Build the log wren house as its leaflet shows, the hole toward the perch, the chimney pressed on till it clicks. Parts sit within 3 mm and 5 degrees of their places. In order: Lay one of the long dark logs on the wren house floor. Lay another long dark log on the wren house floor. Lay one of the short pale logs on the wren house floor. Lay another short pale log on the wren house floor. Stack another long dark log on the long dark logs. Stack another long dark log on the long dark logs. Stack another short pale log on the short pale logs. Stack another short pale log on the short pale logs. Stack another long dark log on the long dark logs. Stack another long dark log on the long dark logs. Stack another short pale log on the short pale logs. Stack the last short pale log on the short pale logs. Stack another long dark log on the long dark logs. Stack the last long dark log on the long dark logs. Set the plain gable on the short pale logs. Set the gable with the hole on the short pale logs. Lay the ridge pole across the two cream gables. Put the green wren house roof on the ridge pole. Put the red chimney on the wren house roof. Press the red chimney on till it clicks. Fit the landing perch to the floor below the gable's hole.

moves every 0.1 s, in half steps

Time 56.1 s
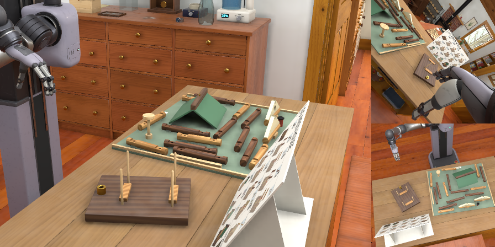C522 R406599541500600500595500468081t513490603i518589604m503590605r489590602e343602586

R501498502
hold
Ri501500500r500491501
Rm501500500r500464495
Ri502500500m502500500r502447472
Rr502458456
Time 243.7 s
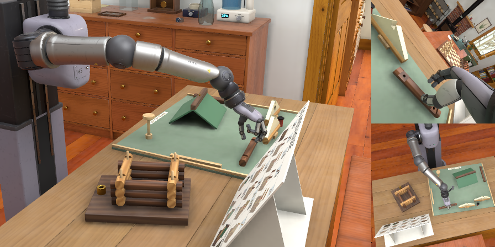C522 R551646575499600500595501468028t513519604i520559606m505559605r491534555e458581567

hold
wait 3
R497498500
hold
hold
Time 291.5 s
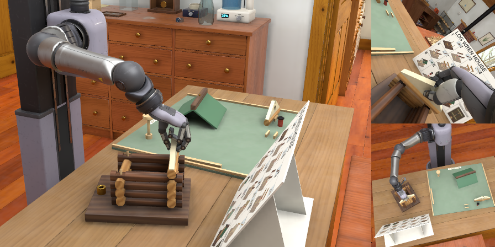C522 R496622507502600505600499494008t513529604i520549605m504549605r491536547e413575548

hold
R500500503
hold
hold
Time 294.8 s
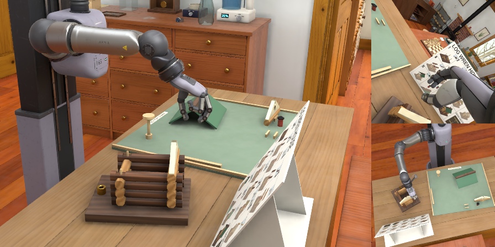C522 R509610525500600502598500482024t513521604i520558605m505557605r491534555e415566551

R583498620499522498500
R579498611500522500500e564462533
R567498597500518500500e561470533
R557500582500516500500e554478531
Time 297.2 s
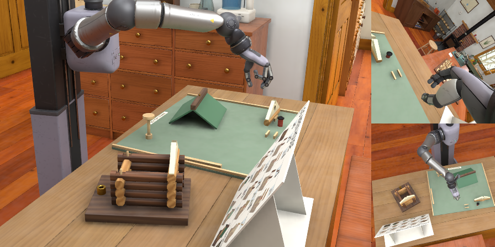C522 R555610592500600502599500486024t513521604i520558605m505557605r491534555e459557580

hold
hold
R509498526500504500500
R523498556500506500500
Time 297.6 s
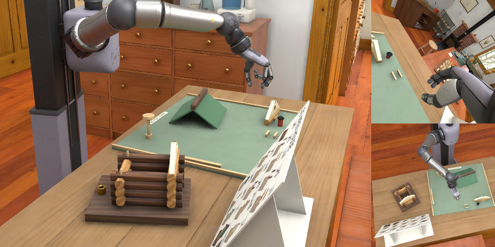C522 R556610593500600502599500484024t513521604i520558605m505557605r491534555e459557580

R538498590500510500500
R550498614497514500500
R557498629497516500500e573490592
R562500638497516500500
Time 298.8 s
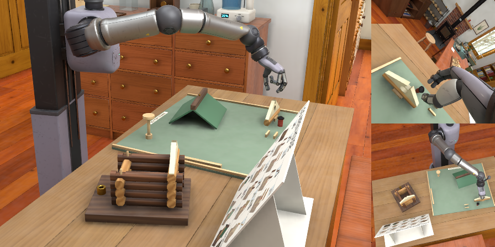C522 R578631642499600500591501459024t513521604i520558605m505557605r491534555e488569624

R498572504
R497552503
R498528501
R497512500
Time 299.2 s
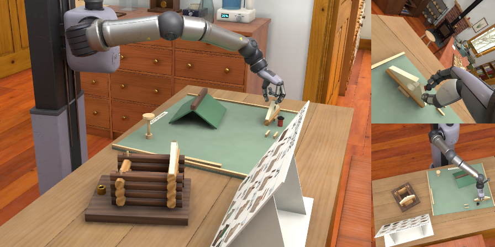C522 R578640643500600499590500457024t513521604i520558605m505557605r491534555e489574626

hold
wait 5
R497498500
hold
hold
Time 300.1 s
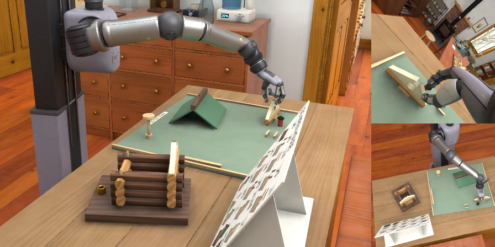C522 R578640642500600500590500457024t513521604i520558605m505557605r491534555e489574626

hold
R500518503
R500538503
R500554503
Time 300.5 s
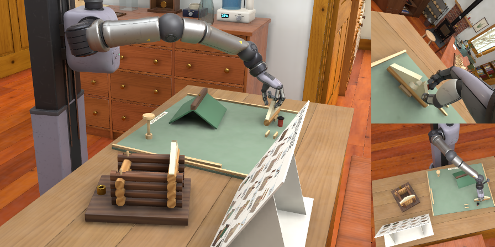C522 R578644643500600500591500458024t513521604i520558605m505557605r491534555e489576626

R498552501502500499500
R498536501
hold
R498504501500500500500
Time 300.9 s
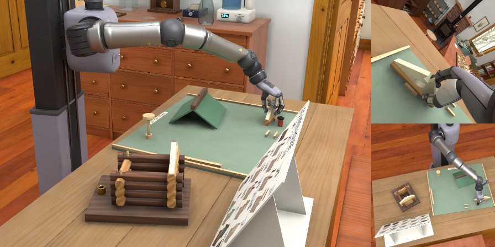C522 R578650643500600500591500457024t513521604i520558605m505557605r491534555e490580627

hold
hold
hold
Rt500504500i500495500m500495500
hold
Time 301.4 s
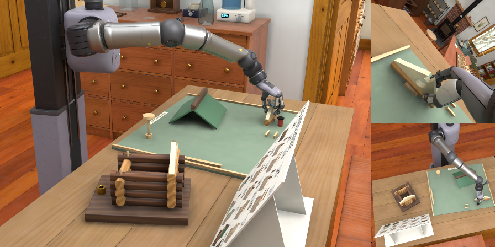C522 R578650643500600500591500458019t513523604i520555605m505555605r491534555e490580627

Rt500504500i500495500m500495500
Rt500504500i500495500m500495500
Ri500495500m500495500
Rt500504500i500494500m500495500
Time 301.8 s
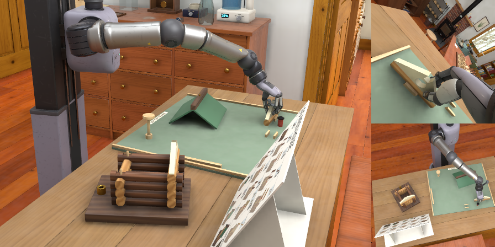C522 R578650643500600500591500458010t513527604i520549606m505549606r491534555e490580627

Rt500499500i500494500m500499500
Rt500503499i499499499m500498499
Rt501508498i499498498m500497498r500500499
Rt501513497i499496498m500495498r500500497
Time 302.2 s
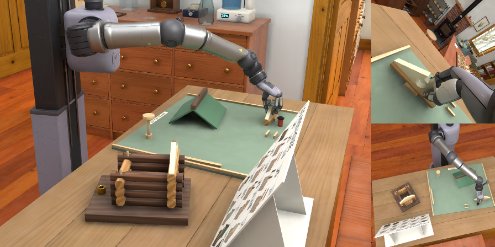C522 R578650643500600500591500458009t513527604i520548605m506548605r491534555e490580627

R498488501t501512496i499495498m499495497
R498472501i499494498m499494497r500500498
R498446501500496500500r500500498
R498420501500490500500m500494498r500500498e491456476
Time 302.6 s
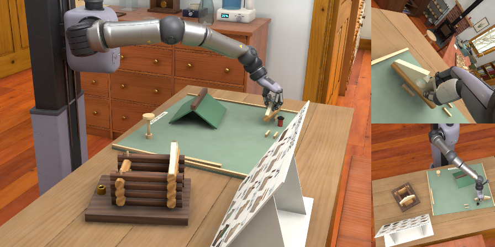C522 R578645643500600500591500459008t513528604i520548605m505548605r491534551e490578627

R496392498500482500500r500500498
R492372496500476500500
R476366486500472500500r500501498
R450374474500470500500
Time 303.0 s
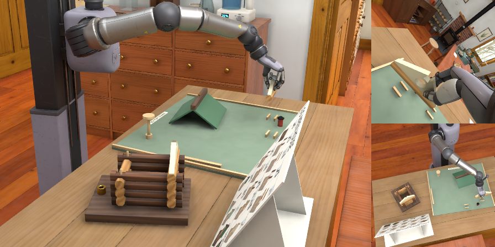C522 R576625641500600500596500471008t513528604i520548605m506548605r491535549e486566620

R420400457500470500500e432410395
R395436441500470500500r500501498
R384468435501472502500
R385488436501474502500
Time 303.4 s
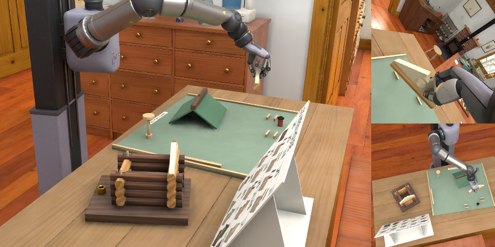C522 R560614631501600500599499488008t513528604i520548605m506548605r491536547e474552602

R399496446501476502500
R416500455501480502500
R439502467500486503500
R465500482
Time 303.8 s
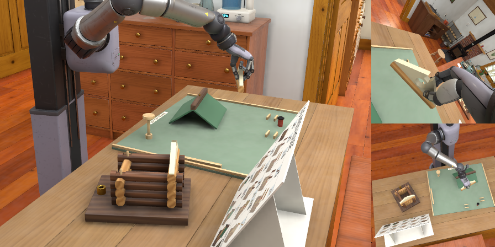C522 R547614623500600501600500499008t513528604i520548605m506548605r491536547e461549588

Re489506483
hold
R500500503500500500500
hold
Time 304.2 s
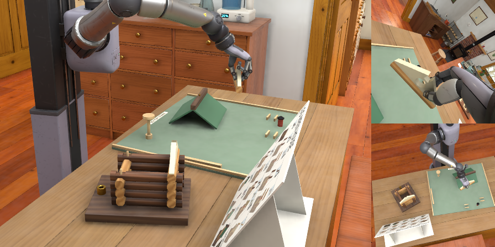C522 R546614623500600500600500500008t513528604i520548605m506548605r491536547e460549586

hold
B500499499
B498494492
B496485478
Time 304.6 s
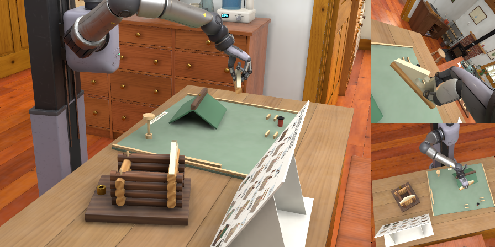C522 R545614620499600500600501498008t513528604i520548605m506548605r491536547e459549585

B493475463
B490465449
B487458438
B485454431
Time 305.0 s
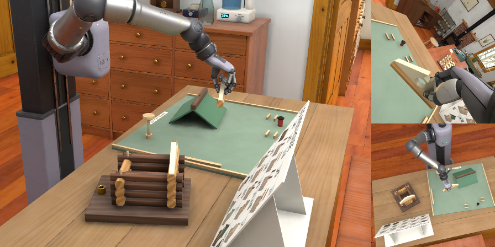C522 R527614584500600500598501482008t513528604i520548605m506548605r491536547e439549566

B484452428
B484452429
B485455433
B487461441
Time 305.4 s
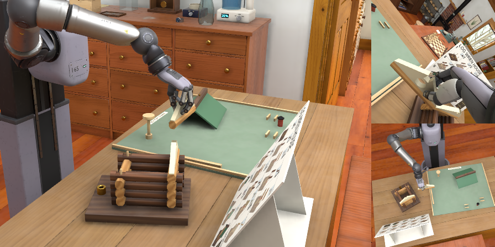C522 R495614543500600501593500462008t513528604i520548605m506548605r491536547e406549544

B490469452
B493478466
B497488481
hold
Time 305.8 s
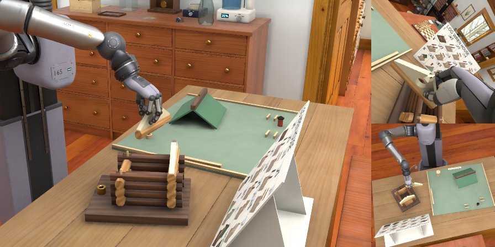C522 R479614529500600501589500454008t513528604i520548605m506548605r491536547e387549536

hold
hold
hold
hold
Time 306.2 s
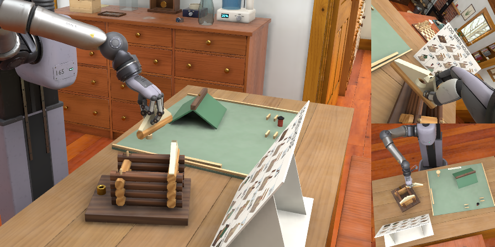C522 R480614529500600501589500454008t513528604i520548605m506548605r491536547e387549536

hold
hold
hold
R489498480500490500500
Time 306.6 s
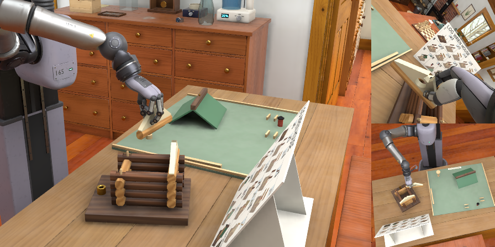C522 R480614529500600501589500455008t513528604i520548605m506548605r491536547e387549535

R476498455502478499500
R459498425500466497500
R450500404502456496500
R445502395502452496500
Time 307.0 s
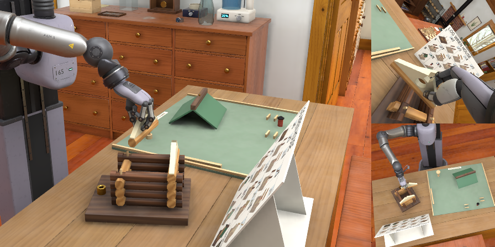C522 R474614517501600502596500473008t513528604i520548605m506548605r491536547e379556530

R446508400500452497500
R455520418500460497500
R467530441499468498500
R480538467499480498500
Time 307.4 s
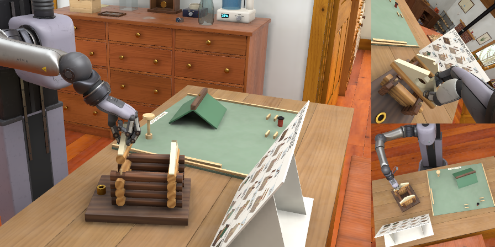C522 R467618503502600503600498495008t513528604i520548605m506548605r491536547e373566526

R491534486
R497524497
hold
hold
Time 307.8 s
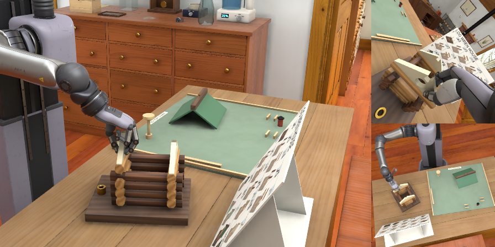C522 R466622501502600503600498498008t513528604i520548605m506548605r491536547e373569525

hold
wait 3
R504496505
hold
hold
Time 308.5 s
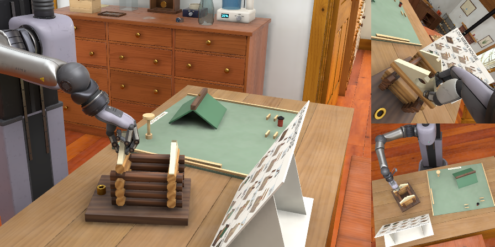C522 R466622502502600502600498498008t513528604i520548605m506548605r491536547e373569525

hold
R500498503
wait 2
R500500503498500501500e496508498
R497500503496500501500e492506499
R494502502493500501500
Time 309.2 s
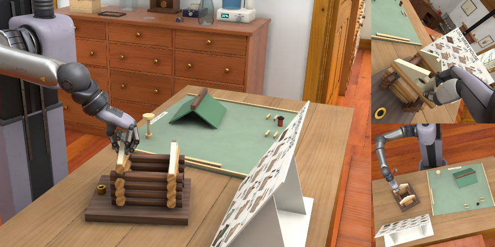C522 R466622502502600501600498498008t513528604i520548605m506548605r491536547e373570525

R496504501
R497506503
R500508503
R500508503
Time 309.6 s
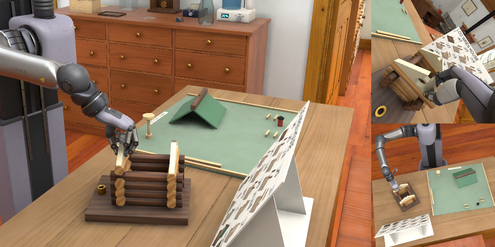C522 R466624502502600499600498498008t513528604i520548605m506548605r491536547e372570525

R501508502503500500500
R501506502506500501500
R501506502507500499500
hold
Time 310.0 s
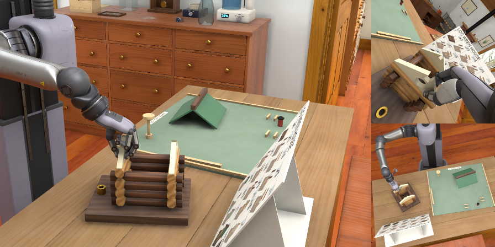C522 R466625502502600502600498498008t513528604i520548605m506548605r491536547e373571524

R498500501
hold
hold
hold
R500506503
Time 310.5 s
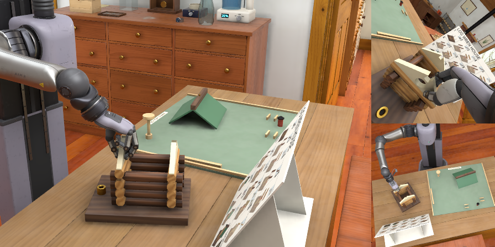C522 R466625501502600503600498498008t513528604i520548605m506548605r491536547e373571524

R499510506
R498512504
hold
R500500503
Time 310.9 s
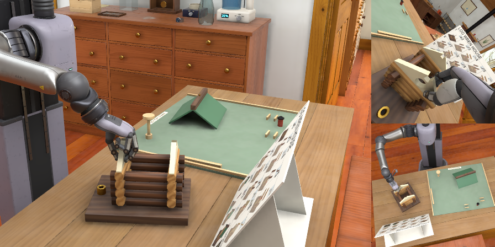C522 R466627502502600503600498498008t513528604i520548605m506548605r491536547e373572524

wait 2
R500498503t500506499i499497499m500497499
Rt500501500i500499500m500499500
Rt500499500i500502500m500502500
Rt500498500i500503500m500503500
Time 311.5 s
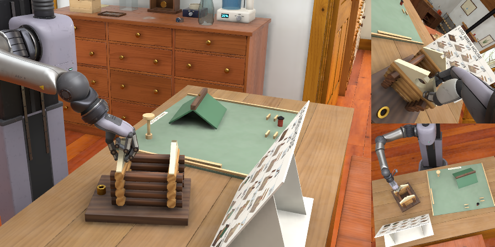C522 R466627502502600503600498498011t513526604i520550605m506549606r491536547e373572524

Rt500496500i500504500m500504500
Rt500494500i500507500m500508500r500499502
Rt500496500i500506500r500499504
Rr500499504
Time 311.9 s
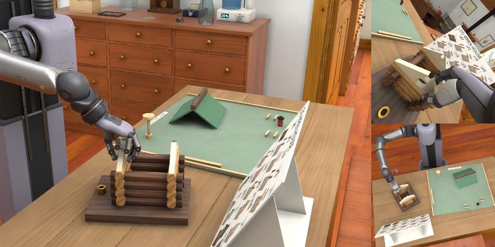C522 R466627502502600503600498498023t513521604i520556605m506557606r491535550e373572524

Rr500499505
Rr500499504
R500486503r500499504
R500466503
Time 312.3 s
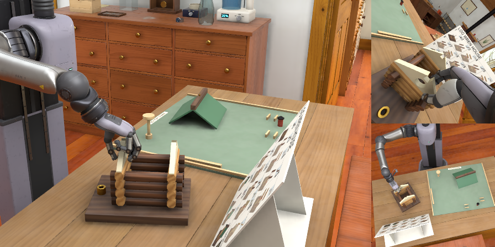C522 R466626502502600503600498498024t513521604i520557605m506558606r491534555e373572524

R506432508500490500500r500500501
R512398518500476500500
R530386540498464501500
R550400567498458501500
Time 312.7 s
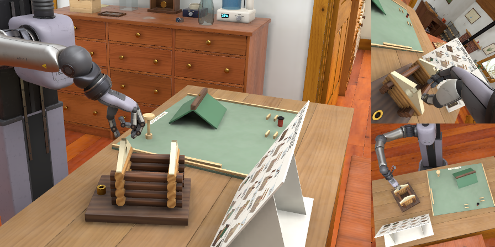C522 R468611505501600503599498511024t513521604i520557605m506558606r491534555e375567525

R563430586498458501500
R563462586498464501500e560488513
R547484567498474501500e546498509
R527496540
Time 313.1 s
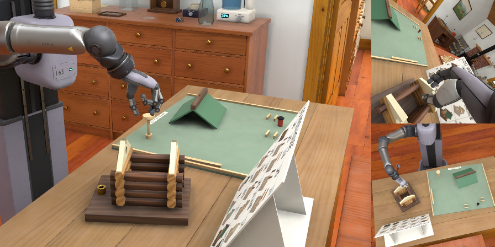C522 R478604518500600502595500531024t513521604i520557605m506558606r491534555e385564528

hold
hold
hold
B500500501
B500496508
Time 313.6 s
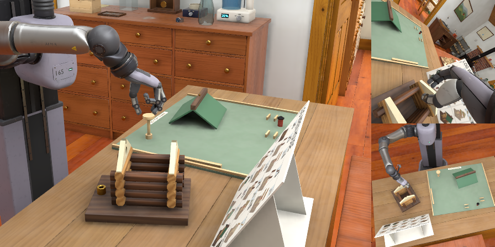C522 R479604519500600502595499532024t513521604i520557605m506558606r491534555e386564528

B501489521
B502480537
B503472550
R499500498 B503466561
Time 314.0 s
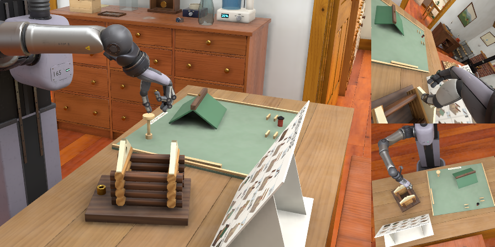C522 R486604523500600502591499541024t513521604i520557605m506558606r491534555e393564522

B504463568
B505462572
B505462572
B505463569
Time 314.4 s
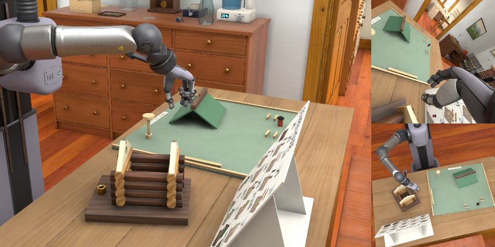C522 R499604533499600502581499559024t513521604i520557605m506558606r491534555e409564513

B504467562
B503472552
B502479539
B501487524
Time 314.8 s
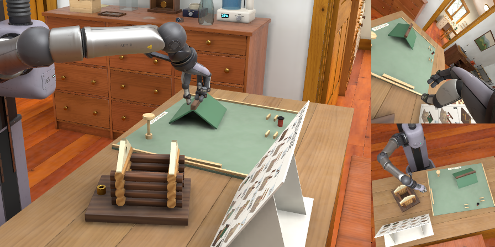C522 R508604542499600502570499571024t513521604i520557605m506558606r491534555e422564508

hold
hold
R498498510 B500500500
R502500527500494500500
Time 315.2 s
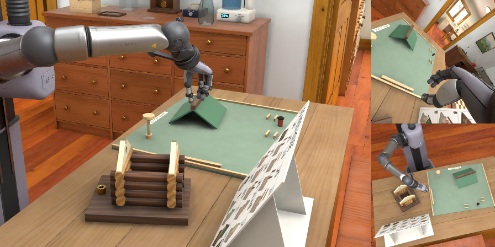C522 R509604544499600502569499572024t513521604i520557605m506558606r491534555e423564508

R506506552500488500500
R509522583499480498500
R510546603499476498500
R508582592499472498500
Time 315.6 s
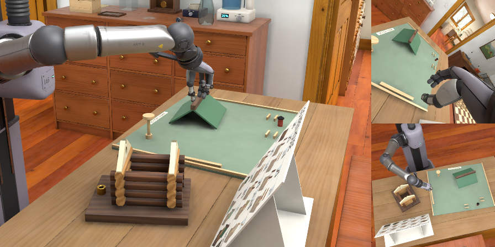C522 R510607555499600501562500579024t513521604i520557605m506558606r491534555e428564512

R507612565499470498500
R502628534499472498500e534566513
R500626516499474498500e528572508
R498612507499478498500
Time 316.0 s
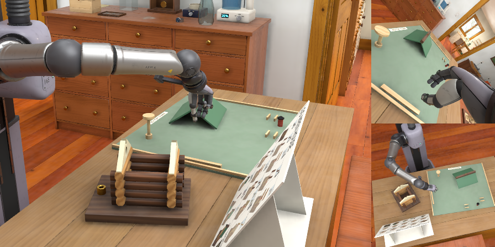C522 R511627563500600500548500588024t513521604i520557605m506558606r491534555e434574515

R498594504499482498500
R498572501
R498552501
R498528501
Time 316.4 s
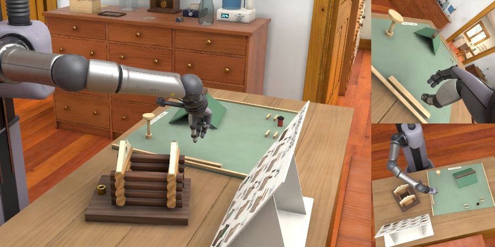C522 R512641563500600500541500591024t513521604i520557605m506558606r491534555e436582517

hold
hold
hold
R498514501
